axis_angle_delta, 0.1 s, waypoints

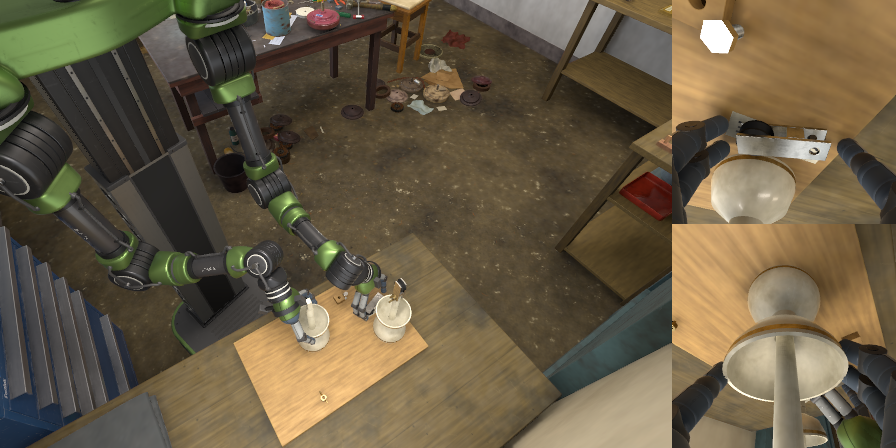R 505 21 927, 31 28 -91, -70 71 -2, 87, tips 0 -52 146, 12 51 147, -12 53 147. L 575 212 835, 25 0 -97, -3 100 -1, 90, tips 0 54 145, 12 -53 146, -12 -53 147. Base. Camera 826 -237 1890, -40 45 -80, 76 65 -1

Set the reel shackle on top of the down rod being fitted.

right position: 0.0 0.0 0.0; gripper: 8.6; thumb: 0.0 -0.1 0.0; index: 0.0 0.1 0.0; middle: 0.0 0.1 0.0
left position: 0.0 0.0 0.0; rotation: 0.36 -0.93 0.01 0.6; gripper: 6.6; thumb: 0.0 -1.1 0.0; index: 0.0 1.4 0.1; middle: 0.0 1.1 0.0
base: 0.0 0.0 0.0
